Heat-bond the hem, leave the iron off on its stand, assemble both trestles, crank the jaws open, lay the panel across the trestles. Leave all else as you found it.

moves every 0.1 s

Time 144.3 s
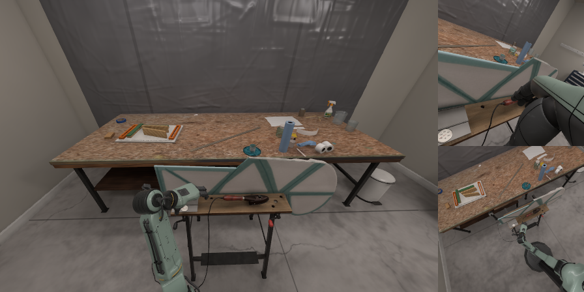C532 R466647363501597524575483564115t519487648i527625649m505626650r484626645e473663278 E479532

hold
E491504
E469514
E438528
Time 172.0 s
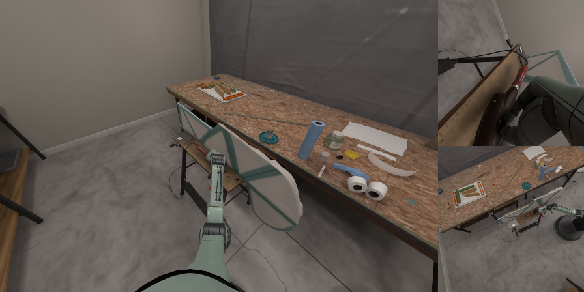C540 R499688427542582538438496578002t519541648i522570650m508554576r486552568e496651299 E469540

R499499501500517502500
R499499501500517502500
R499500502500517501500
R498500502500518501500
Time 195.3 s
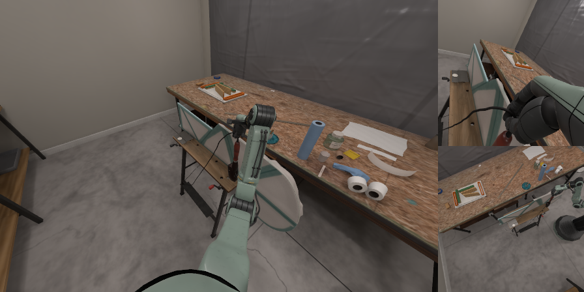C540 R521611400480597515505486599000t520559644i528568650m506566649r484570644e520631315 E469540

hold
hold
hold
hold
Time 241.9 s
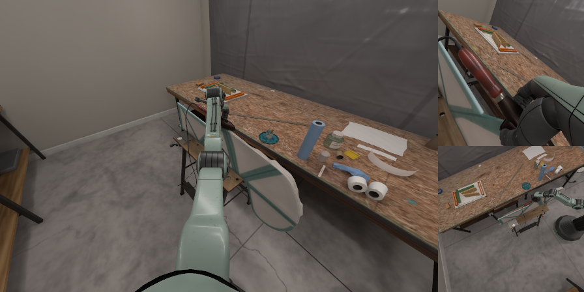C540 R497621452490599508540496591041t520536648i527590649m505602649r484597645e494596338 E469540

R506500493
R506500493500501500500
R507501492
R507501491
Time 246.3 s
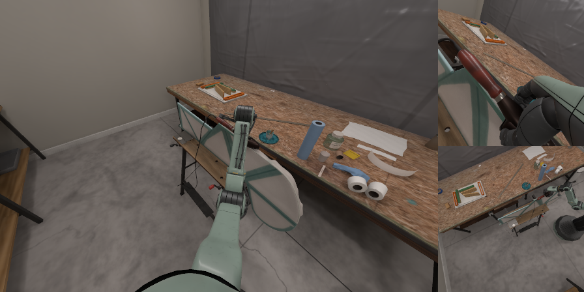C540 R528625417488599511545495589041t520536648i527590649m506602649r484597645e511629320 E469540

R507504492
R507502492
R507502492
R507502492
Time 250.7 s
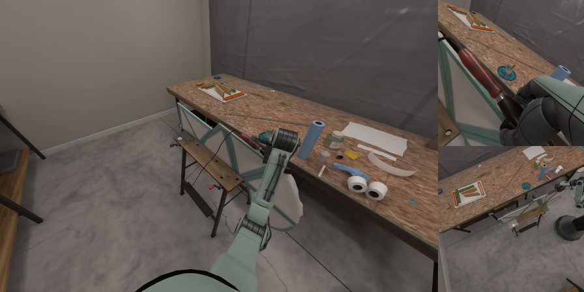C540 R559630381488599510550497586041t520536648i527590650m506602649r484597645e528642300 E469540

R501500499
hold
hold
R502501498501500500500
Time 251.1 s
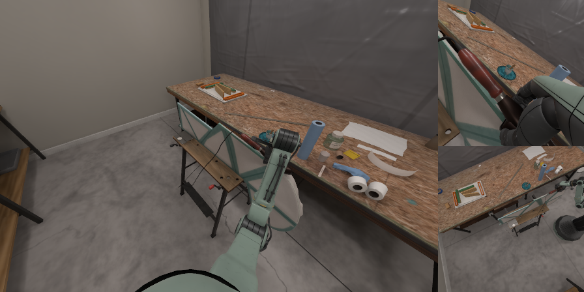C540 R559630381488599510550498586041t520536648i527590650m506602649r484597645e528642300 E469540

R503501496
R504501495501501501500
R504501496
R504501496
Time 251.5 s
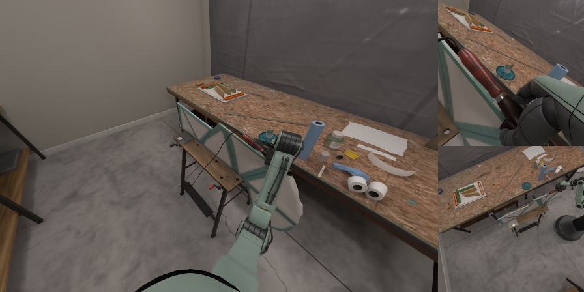C540 R560631379488599511551497586041t520536648i527590650m506602649r484597645e529643299 E469540

R504502495500500501500
R505502495501500501500
R505502495i500490498m500489499
R504502495
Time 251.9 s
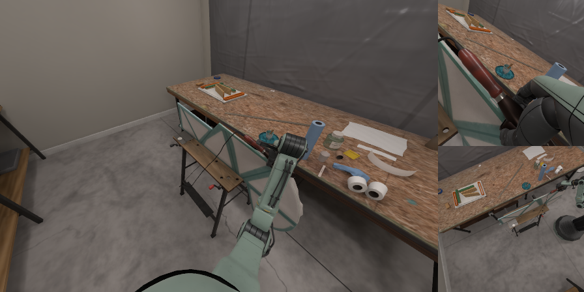C540 R562631377487598512551496586041t520536648i527590649m506602649r484597645e530644297 E469540

R504502495501500501500
R504502495
R504502495501501501500
R504502496
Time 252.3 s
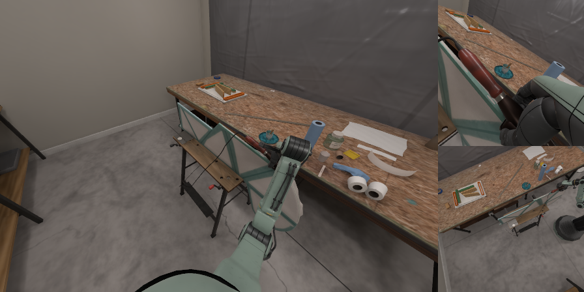C540 R564631375486598513551495586040t520536648i527590649m506602649r484597645e531645295 E469540

R504502496501500502500
R504502495
R505502495501501501500
R505502495501501501500
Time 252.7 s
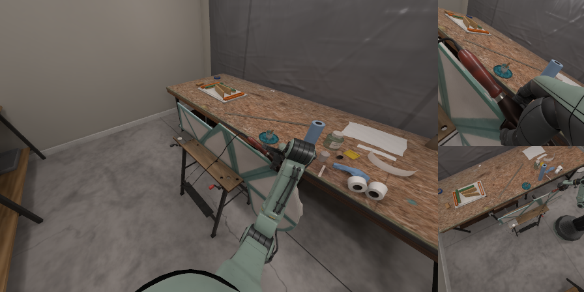C540 R566632373485598515552495586040t520536648i527590649m505602649r484597645e532646293 E469540

R504502496501500502500
R504502496502500502500
R504503495502501502500
R504503495
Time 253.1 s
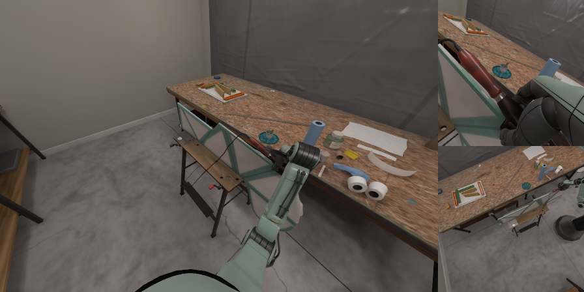C540 R568632371483597517552494585040t520536648i527590649m505602649r484597645e533647291 E469540

R504503495501501502500
R504503496502501502500
R505503496502500502500
R505503495502500502500
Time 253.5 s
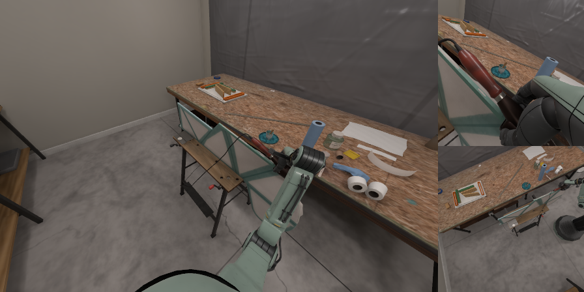C540 R569632369481596519553494585040t520536648i527590649m505602649r484597645e534648289 E469540

R504504495502501503500
R504504496502501503500
R504504496502501502500
R504504496502500502500
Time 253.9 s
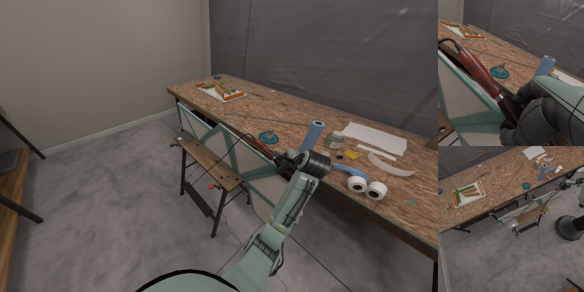C540 R571633367479595522554492584040t520536648i527590649m505602649r484597645e535649286 E469540

R504504496502500502500
R504504495502501503500
R503505495
R504505496502501502500
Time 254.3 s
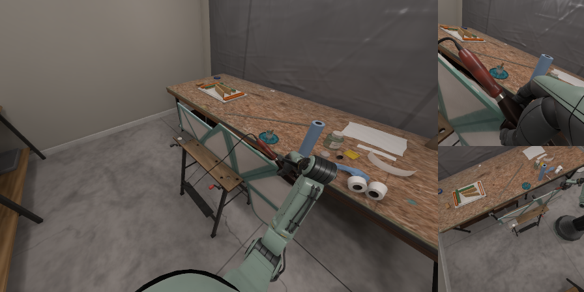C540 R573633365477594525555492583040t520536648i527590649m505602649r484597645e536650284 E469540

R504505496502500503500
R504505496502500503500
R503505496502501503500
R503505496502501503500
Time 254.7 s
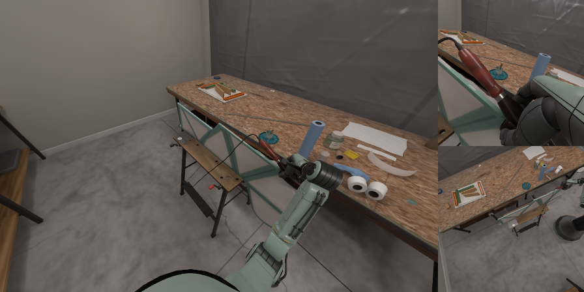C540 R574634363474592528555491583040t520536648i527590649m505602649r484597645e536651281 E469540

R503505497502500502500
R504505497502500502500
R504505496502501503500
R503505496502501504500
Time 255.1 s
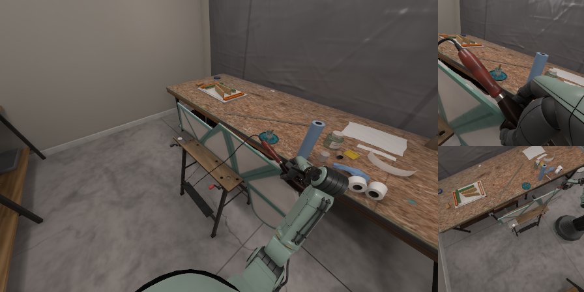C540 R576635361471591531556490582040t520536648i527590649m505602649r484597645e537652278 E469540

R503505496503500503500
R503506496503500503500
R504506496502501503500
R503505497502501503500
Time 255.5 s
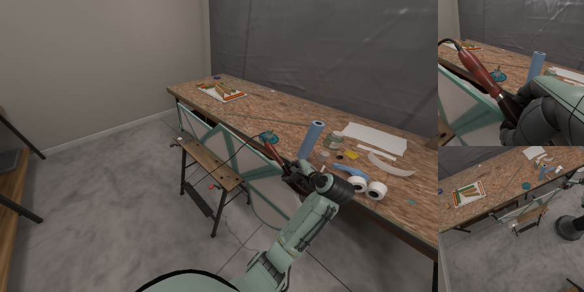C540 R578636359468588535557489581040t520536648i527590649m505602649r484597645e537654275 E469540

R503506497503500503500
R503506497503500503500
R503506497503501503500
R503506497503501504500
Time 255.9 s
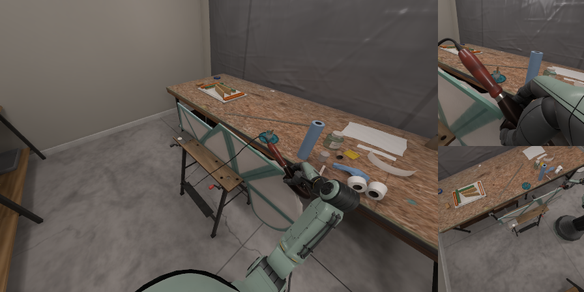C540 R579637357465585539558487580040t520536648i527590649m505602649r484597645e536655272 E469540

R503506497502500504500
R502506498502500503500
R502505498502500502500
R500504499501500502500
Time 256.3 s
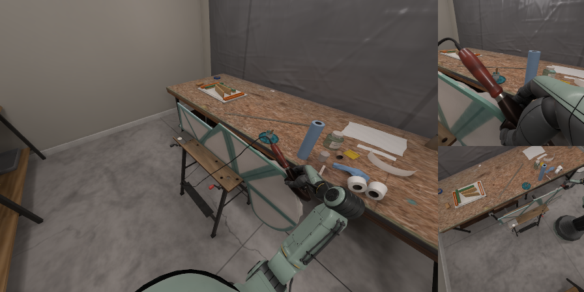C540 R581639355462583542559487580040t520536648i527590649m505602649r484597645e536656269 E469540

R499503501
hold
hold
hold
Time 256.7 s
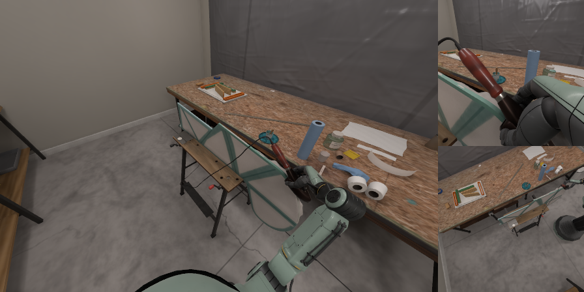C540 R581639355462582542559487580040t520536648i527590649m505602649r484597645e536656269 E469540

hold
R500504500501500501500
R502505498502500502500
R502506497503500503500
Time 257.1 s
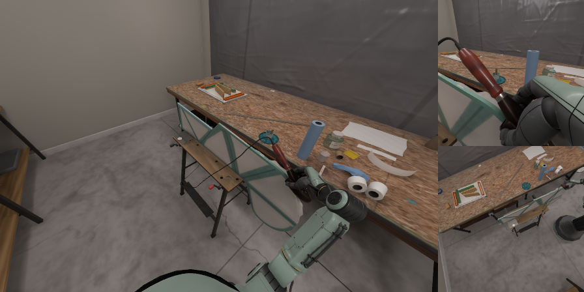C540 R582639354461581543559486579040t520536648i527590649m505602649r484597645e536656268 E469540

R502506497503500503500
R502505497502501503500
R502505498502501503500
R503505498503500503500
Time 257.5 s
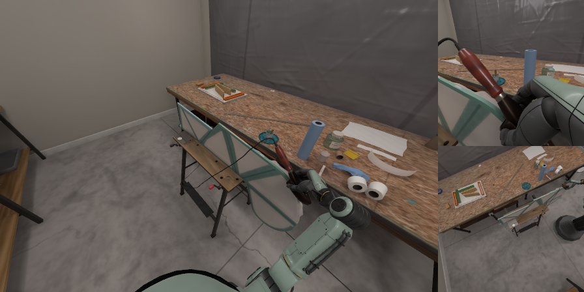C540 R583641353458578547561486578040t520536648i527590649m505602649r484597645e535658265 E469540

R503506497503500503500
R502506497502500503500
R502505498502500503500
R502505498503501503500
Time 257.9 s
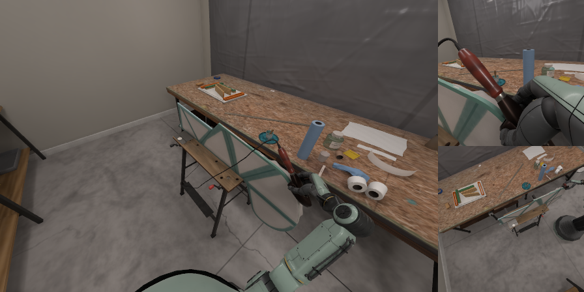C540 R584642351455574550561485578040t520536648i527590649m505602649r484597645e535658263 E469540

R502506498503501503500
R502506498502500503500
R502506498502500503500
R502506498502500503500
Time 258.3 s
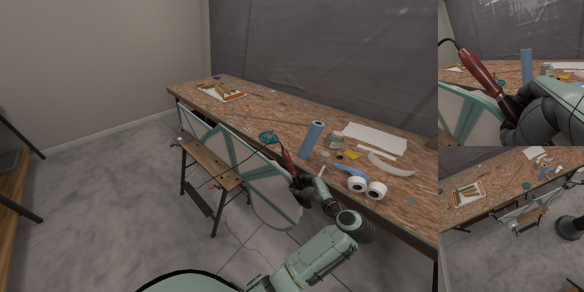C540 R586644350453571553562485577040t520536648i527590649m505602649r484597645e534659261 E469540

R502506498502500502500
R501505498502500502500
R501505498502500503500
R502506498502501503500
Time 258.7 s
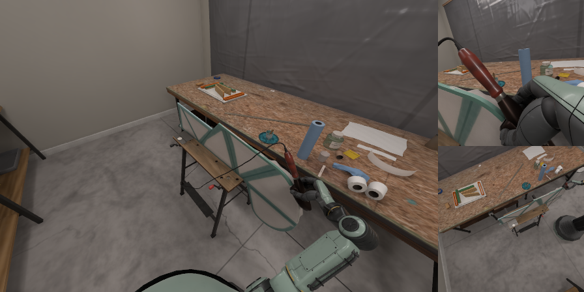C540 R587646348451568555563484576040t520536648i527589649m505602649r484597645e533660259 E469540

R502506498502501502500
R501505498502500502500
R501505498502500503500
R502505499502500503500
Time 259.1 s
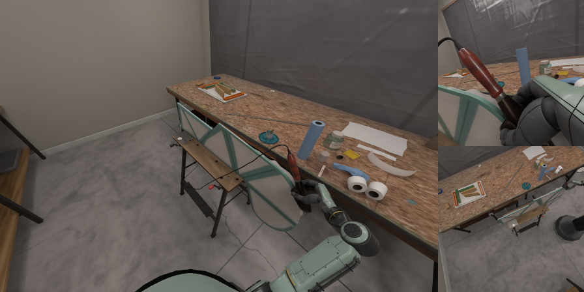C540 R588648346449564557564484575040t519536648i527589649m505602649r484597645e532661258 E469540

R502505499502500502500
R502505498502500502500
R501505498503500502500
R501505498502500502500
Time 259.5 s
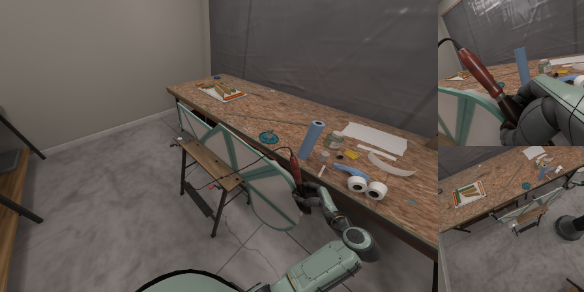C540 R590650345447561559565484574040t519536648i527589649m505602649r484597645e532661256 E469540

R502505498502500502500
R502505498502501503500
R502505498502501503500
R501505499502500502500
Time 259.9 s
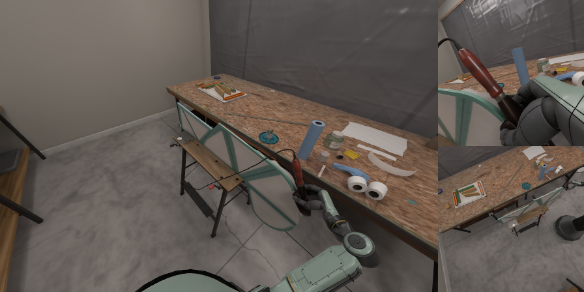C540 R591652344446557561566484573040t519536648i527589649m505602649r484597645e531662255 E469540

R501505499502500502500
R501505498502500502500
R501505498502500502500
R501505499502500502500
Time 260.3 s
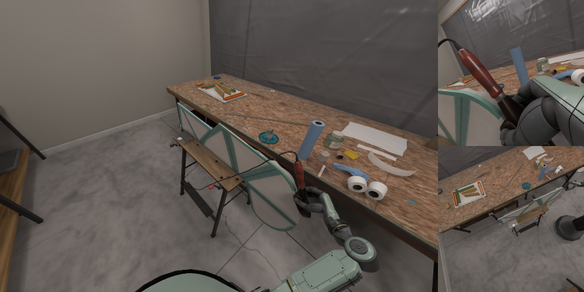C540 R592654342444554563567484573040t519536648i527589649m505602649r484597645e531662254 E469540

R501505499502500502500
R501505499501500502500
R502505499501501502500
R502505499502501502500
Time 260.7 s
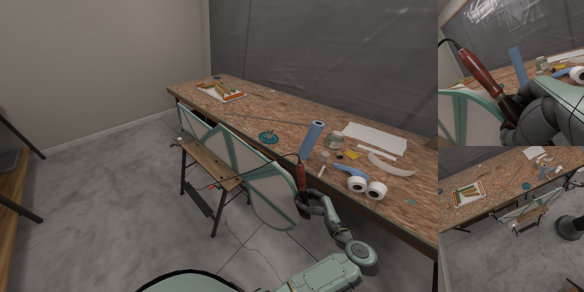C540 R593656341444552564567484572040t519536648i527589649m505602649r484597645e530662253 E469540

R501505499502500502500
R501505499502500502500
R501505499502500502500
R501505499501500502500
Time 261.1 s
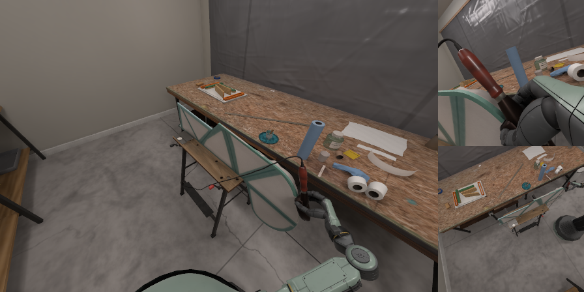C540 R594658340442548566568484571040t519536648i527589649m505602649r484597645e530662252 E469540

R501505499501500502500
R501505499502500502500t502529489i500492499
R501505499502500502500
R501505499501500502500
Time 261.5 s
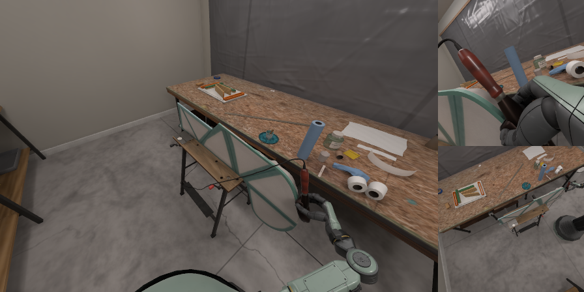C540 R595661339441546567569484571040t519536648i527590649m505602649r484597645e530662252 E469540

R500505499501500502500
R500505499502500502500
R501505499
R501505499501500502500
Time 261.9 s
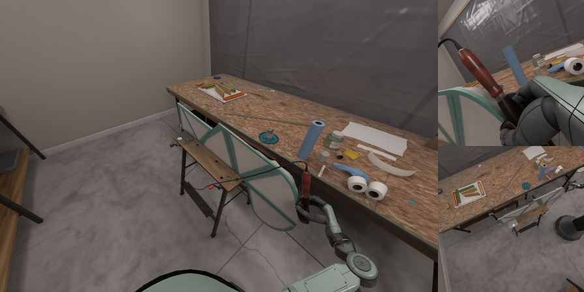C540 R595663338440543568569485571040t519536648i527590649m505602649r484597645e530663251 E469540

R501504499
R500502500501500501500
hold
hold
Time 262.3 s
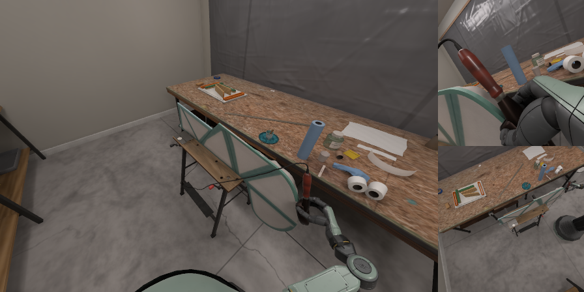C540 R596664337440541568569485570040t519536648i527590649m505602649r484597645e530663251 E469540

hold
R500502501501500501500
R501504500
R501505499502501502500
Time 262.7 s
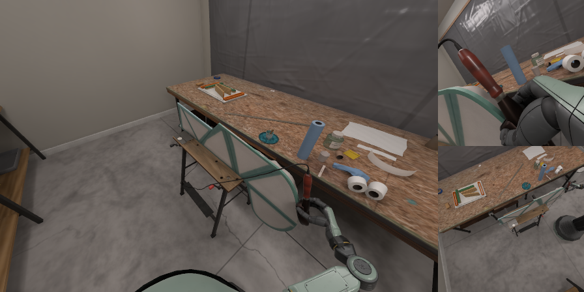C540 R596665337439541568570485570040t519536648i527590649m505602649r484597645e530662251 E469540

R501505500
R501505499502500502500
R500505499
R500505500501500502500
